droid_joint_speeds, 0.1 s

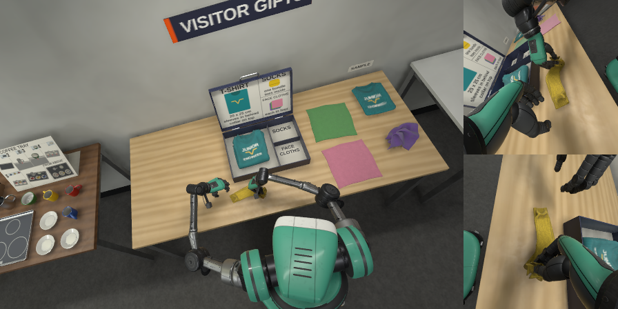R joints 79 5 -62 83 60 -95 8, 495 84 846, -20 -32 -93, 48 80 -37, 0, tips 15 38 125, 22 51 126, 4 50 125, -12 47 122, -28 49 109. L joints 55 57 -20 95 95 -91 -45, 526 289 908, 1 -1 -100, -35 94 -2, 42, tips 15 -18 124, 21 -75 126, 4 -75 125, -13 -76 122, -28 -78 109. Torso joints 165. Base. Camera -13 124 2270, 48 4 -87, -20 -97 -16

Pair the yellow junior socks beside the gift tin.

[0.09, -0.17, -0.03, -0.29, 0.03, -0.06, -0.10, 0.99, 0.000, 0.000, 0.000, 0.000, 0.000, 0.000, 0.000, 0.000, 0.000, 0.000, 0.000, 0.000, 0.000, 0.000, 0.000, 0.00, 0.00, 0.00, 0.00, 0.00, 0.00, 0.00, 0.56, 0.000, 0.000, 0.000, 0.000, 0.000, 0.000, 0.000, 0.000, 0.000, 0.000, 0.000, 0.000, 0.000, 0.000, 0.000, 0.000, 0.000, 0.000, 0.00]
